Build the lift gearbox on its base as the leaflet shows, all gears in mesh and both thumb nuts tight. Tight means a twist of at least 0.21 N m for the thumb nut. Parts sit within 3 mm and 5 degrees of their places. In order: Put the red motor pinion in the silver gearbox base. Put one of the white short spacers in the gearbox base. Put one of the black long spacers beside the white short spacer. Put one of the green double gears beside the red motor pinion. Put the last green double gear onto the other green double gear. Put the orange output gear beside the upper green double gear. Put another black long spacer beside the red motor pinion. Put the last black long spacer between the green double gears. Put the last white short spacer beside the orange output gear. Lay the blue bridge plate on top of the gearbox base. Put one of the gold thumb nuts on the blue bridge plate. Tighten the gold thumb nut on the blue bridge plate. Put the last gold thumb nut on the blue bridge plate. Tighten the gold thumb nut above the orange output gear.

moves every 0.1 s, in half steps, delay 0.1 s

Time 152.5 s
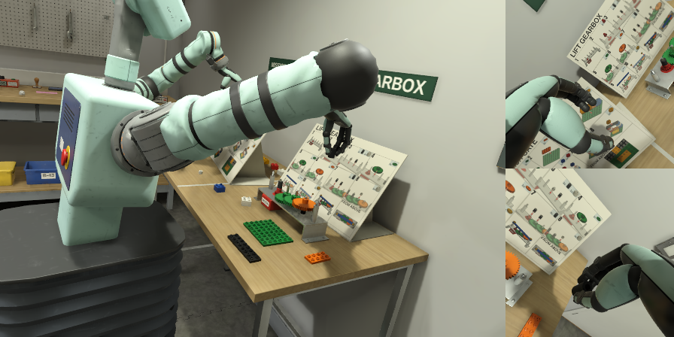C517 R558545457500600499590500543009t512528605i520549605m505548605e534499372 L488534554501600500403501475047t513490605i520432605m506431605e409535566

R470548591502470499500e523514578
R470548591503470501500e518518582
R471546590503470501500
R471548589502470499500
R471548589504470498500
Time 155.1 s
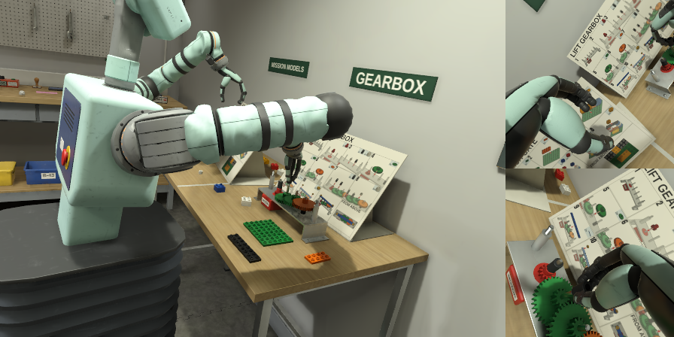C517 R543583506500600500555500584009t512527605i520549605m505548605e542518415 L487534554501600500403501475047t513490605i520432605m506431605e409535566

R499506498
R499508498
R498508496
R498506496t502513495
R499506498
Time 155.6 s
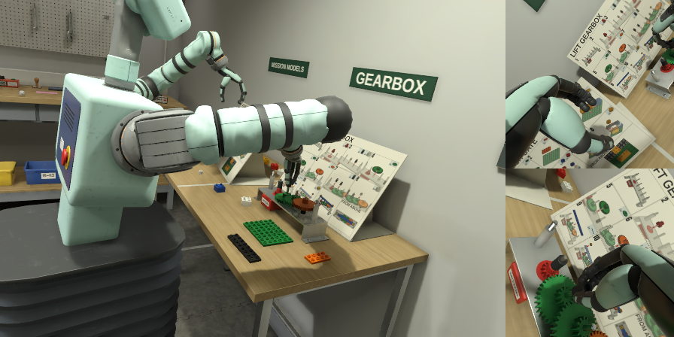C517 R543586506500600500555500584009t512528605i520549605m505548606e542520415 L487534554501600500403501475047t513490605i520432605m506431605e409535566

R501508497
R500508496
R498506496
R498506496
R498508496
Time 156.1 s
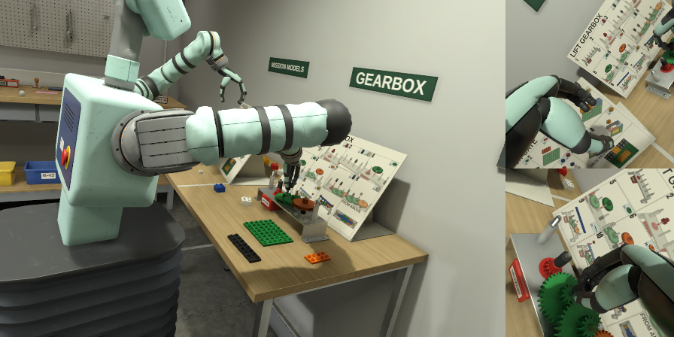C517 R543588506500600500555500584008t513528604i520549605m505548605e542522416 L487534554501600500403501475047t513490605i520432605m506431605e409535566

R498508496
R499508498
R499508498
R498504496
R498500496
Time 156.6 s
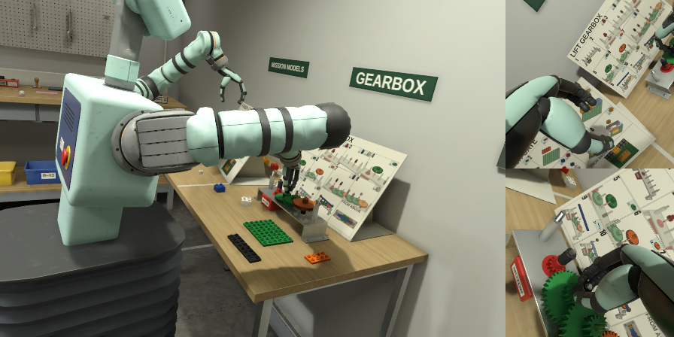C517 R543591506500600500555500584009t513527604i520549605m505548605e542523416 L487534554501600500403501475047t513490605i520432605m506431605e409535566

hold
hold
hold
R500498496
R502498495
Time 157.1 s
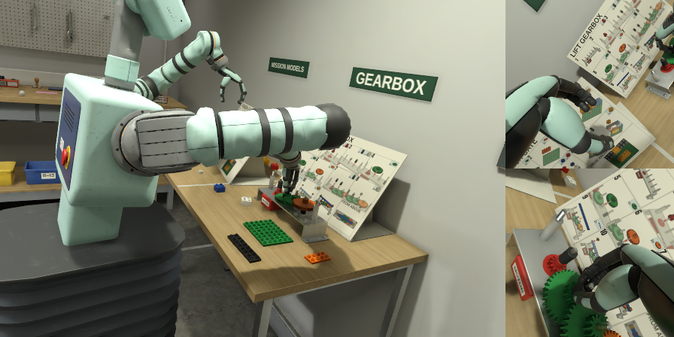C517 R543592506500600500555500584009t513527604i520549605m505548605e543524416 L487534554501600500403501475047t513490605i520432605m506431605e409535566

hold
R500498496t500513496i499493497
hold
hold
Rt500506498i499496499m500496498 L496484500500506500500
Rt501500500i499500500m500500501 L490478507501512502500
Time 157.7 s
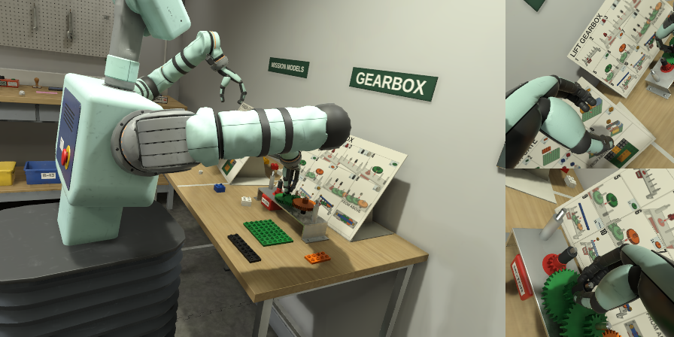C517 R544592506500600500555500584008t513528604i520549605m505548605e543524416 L487534554501600500403501475047t513490605i520432605m506431605e409535566

Rt500499500i500501500m500501500 L483508515501520502500
R500496496t500498500i500502500m500502500 L477546522500528500500
R498486496t499498500i500502500m500502499 L471570529500532500500e474582497
R498470496t499497500i499502500m500503500 L470580530500534500500e478590490
R498452496t500492500i500509500m500510500 L469584528501536502500e480586485
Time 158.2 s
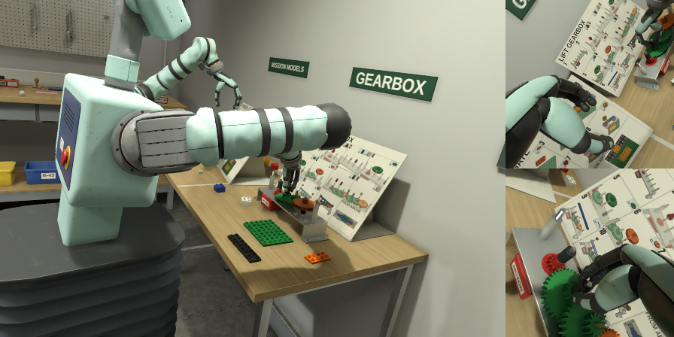C517 R544591506500600500555500584013t513525604i521552605m505550606e543523416 L482541560501600500400501496047t513490605i520432605m506431605e404545566

R499438494t500487500i500513500m500515500 L469586528501538502500e483580482
R505432478500508500500t500486500i500514500m500516500 L470584530501538502500e488572479
R514430458500516500500t500491500 L470584530501536502500e493564479
R523438436500524500500 L471584529501536502500e494558478
R528448418498530501500i500502500 L471584527501536502500e499550478
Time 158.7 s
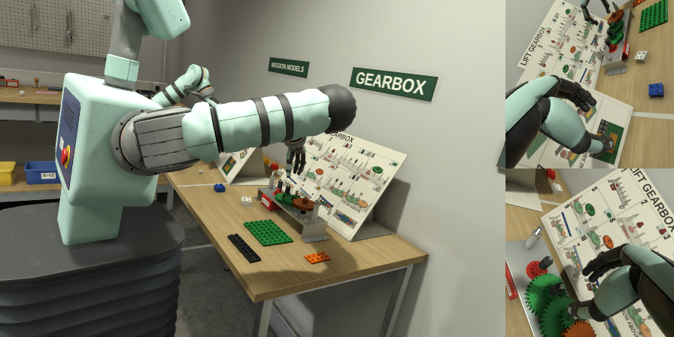C517 R545575501500600500560499580043t513512605i520566606m506567606e542513410 L474565569501600499405501531047t513490605i520432605m506431605e399567560

R530454409498534501500 L471584527503536501500
R531456406500536500500 L471586529503536501500
R531458406500536500500 L475582523501530502500
R531460406498536501500 L483572517501520502500e513532481
R531460406498536501500 L491556509503512501500e516530482
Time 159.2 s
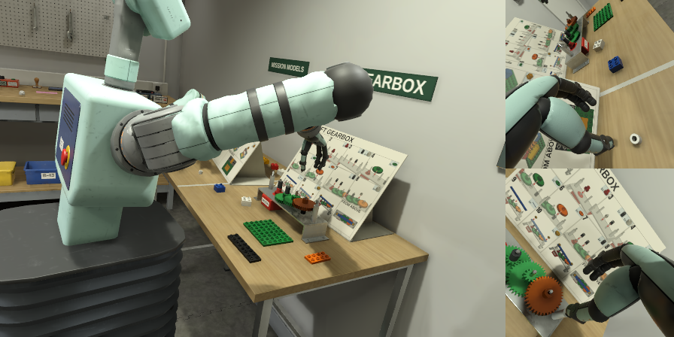C517 R553562478500600501582499558046t513510605i520568606m505569606e540504389 L466590577501600499420501561047t513490605i520432605m506431605e397578555

R532458408498536501500 L496538502e511522486
R531458406498536501500 L499516498e508512494
R531458406498536501500
R531458406497536499500
R531460406497536499500 L499496498
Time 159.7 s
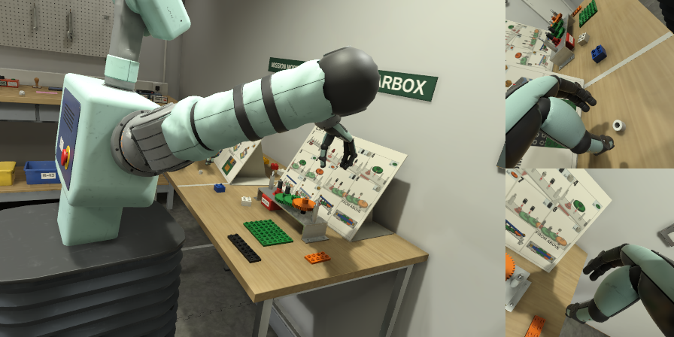C517 R562551452500600501596500527046t513510605i520568606m505569606e534500370 L465600579500600500424500565047t513490605i520432605m506431605e399584551

R532460408498536501500
R532458408498536501500
R531458406497536499500
R532458408497536499500
R532458408498536501500
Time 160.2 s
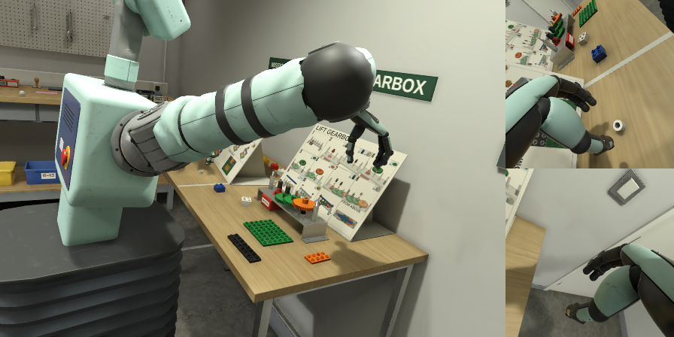C517 R571541427500600501600500494046t513510605i520568606m505569606e527501355 L465600579500600500424500565047t513490605i520432605m506431605e399583551

R530460409498536501500
R527464417497532499500
R524468427497528499500
R519474445497522499500
R514482463497516499500
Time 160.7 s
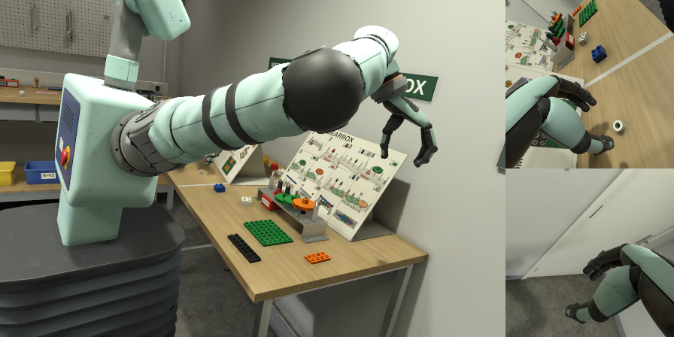C517 R579531404500600501593501464046t513510605i520568606m505569606e522503347 L465600578500600500424500565047t513490605i520432605m506431605e399583551

R506490480
hold
hold
hold
hold
hold
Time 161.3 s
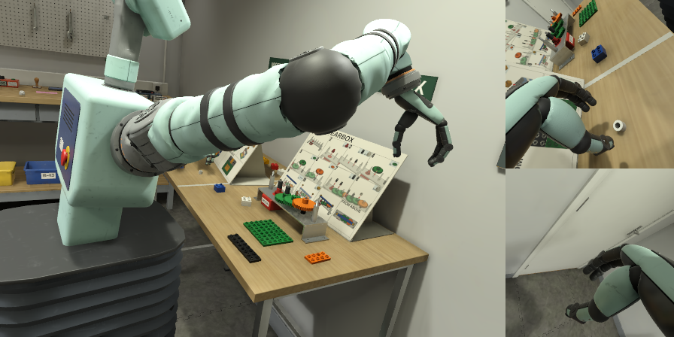C517 R581529399500600500590500457046t513510605i520568606m505569606e522503347 L465600579500600500424500565047t513490605i520432605m506431605e399583551

R497496499 L501498497
hold
R497496499 L499496498
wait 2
L494504496t500496500i500503500m500502500
L490512493t500494500i500505500m500505500
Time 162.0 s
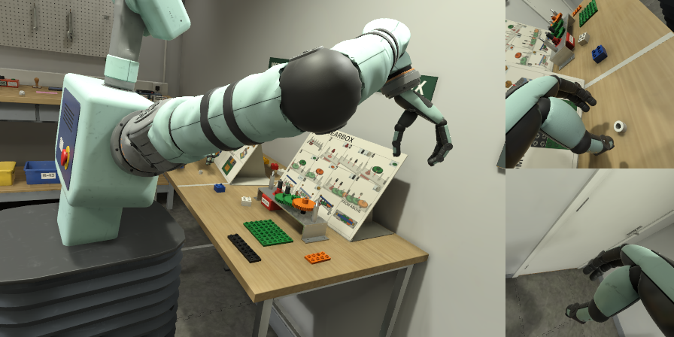C517 R581528399500600499590500457046t513510605i520568606m505569606e522503347 L465600578500600500424500565046t513490605i520432605m506431605e399583551

L492520493i500505500
L493528494t500495500i500505500m500505500
L496530495t500496500i500505500m500505500
L496530497t500496500i500505500
L497522499t500496500i500505500m500504500
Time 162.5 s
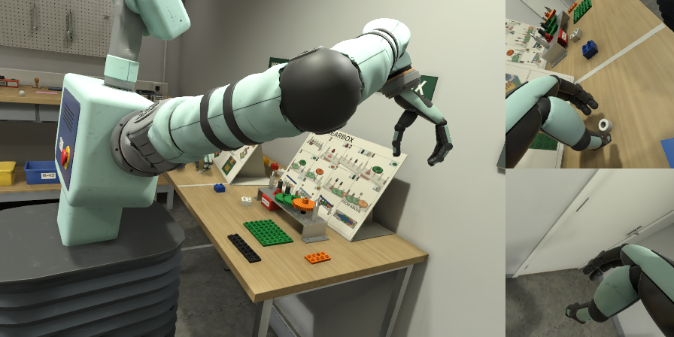C517 R581528399500600499590500457046t513510605i520568606m505569606e522503347 L464607577500600500424500565032t513483605i520439605m506438605e398588548

L499514498t500496500i500505500m500505500
L499506498500502500500t500496500i500505500
Lt500496500i500505500m500504500
Lt500495500i500505500m500505500
Lt500495500i500505500
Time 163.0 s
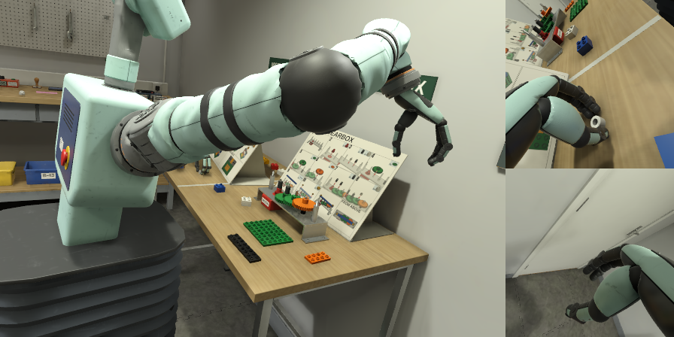C517 R581528399500600499590500457046t513510605i520568606m505569606e522503347 L464611577500600500424500565020t513478605i520447605m506444605e399590547

Lt500495500i500505500m500505500
Lt500495500i500505500m500505500
Lt500495500i500505500m500505500
Lt500498500i500501500m500501500
Lt500493498i499502499m500502499e507504497
